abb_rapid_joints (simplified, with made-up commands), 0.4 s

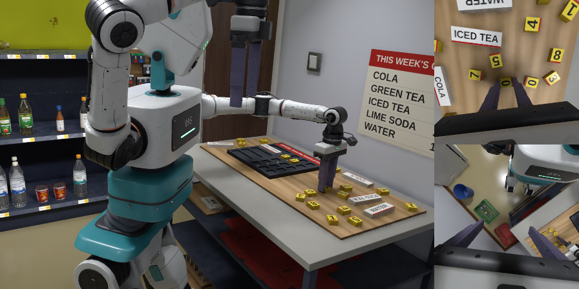R joints 164 23 -124 78 153 -109 46, 340 -153 424, 0 0 -100, 0 100 0, 128. L joints 85 51 -81 77 -94 93 -7, 539 357 31, 0 0 -100, -55 -84 0, 35. Torso joints 343. Base. Camera 536 -972 584, -28 91 -31, 95 31 5
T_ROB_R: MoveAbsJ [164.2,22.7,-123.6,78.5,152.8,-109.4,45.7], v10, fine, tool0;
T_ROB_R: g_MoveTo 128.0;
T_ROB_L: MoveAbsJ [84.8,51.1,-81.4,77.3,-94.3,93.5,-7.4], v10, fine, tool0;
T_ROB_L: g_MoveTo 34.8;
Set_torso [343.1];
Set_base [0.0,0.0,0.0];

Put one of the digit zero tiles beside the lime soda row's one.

T_ROB_L: MoveAbsJ [88.2,55.2,-79.7,79.4,-92.8,98.1,-10.3], v150, fine, tool0;
T_ROB_L: g_MoveTo 0.4;
